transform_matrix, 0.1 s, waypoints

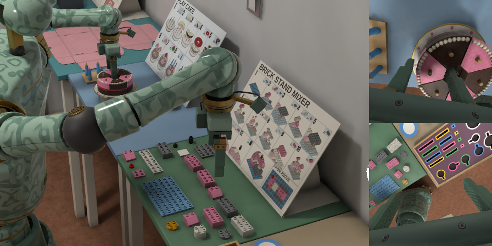R 603 -355 339, 0 0 -100, 0 -100 0, 110. L 331 576 89, 1 -1 -100, 26 -96 1, 56. Base. Camera 461 -1454 1081, 6 86 -51, 100 -6 1
right matrix: 1.000 -0.001 0.000 0.603 -0.001 -1.000 0.000 -0.355 0.000 0.000 -1.000 0.339; gripper: 0.110
left matrix: 0.965 0.264 0.005 0.331 0.264 -0.965 -0.013 0.576 0.002 0.014 -1.000 0.089; gripper: 0.056
base: 0.000 0.000 0.000

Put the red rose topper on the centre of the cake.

right matrix: 1.000 -0.001 -0.001 0.603 -0.001 -1.000 0.000 -0.356 -0.001 0.000 -1.000 0.339
left matrix: 0.962 0.273 0.005 0.331 0.273 -0.962 -0.009 0.576 0.002 0.010 -1.000 0.111
base: -0.001 0.000 0.000
